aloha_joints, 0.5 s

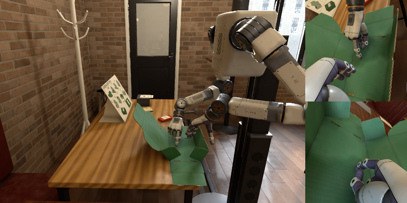R joints -18 12 -19 96 49 -52 -70, 298 -59 802, 4 12 -99, 32 94 13, 0, tips 32 78 94, 29 110 121, 5 40 64, -10 38 59, -22 37 54. L joints -42 28 -19 136 18 -57 -21, 201 137 931, -4 7 -100, -64 76 8, 96, tips 15 12 123, 21 -106 124, 4 -106 125, -13 -107 122, -28 -104 102. Torso joints 905. Base. Camera 417 995 1413, 2 -94 -33, -100 -2 0
[-0.726, 0.495, -0.323, 2.373, 0.309, -0.986, -0.366, 1.00, 0.015, 0.012, 0.123, 0.021, -0.106, 0.124, 0.004, -0.106, 0.125, -0.013, -0.107, 0.122, -0.028, -0.104, 0.102, -0.308, 0.218, -0.336, 1.676, 0.847, -0.915, -1.226, 0.00, 0.032, 0.078, 0.094, 0.029, 0.110, 0.121, 0.005, 0.040, 0.064, -0.010, 0.038, 0.059, -0.022, 0.037, 0.054, 0.905, 0.000, 0.000, 0.000]

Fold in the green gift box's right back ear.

[-0.772, 0.170, -0.451, 2.377, -0.270, -1.177, -0.165, 1.00, 0.015, 0.012, 0.124, 0.021, -0.106, 0.124, 0.004, -0.106, 0.125, -0.013, -0.107, 0.122, -0.028, -0.104, 0.102, -0.303, 0.210, -0.345, 1.658, 0.759, -0.929, -1.190, 0.00, 0.032, 0.078, 0.094, 0.025, 0.079, 0.126, 0.005, 0.040, 0.064, -0.010, 0.038, 0.059, -0.022, 0.037, 0.055, 0.904, 0.000, 0.000, 0.000]
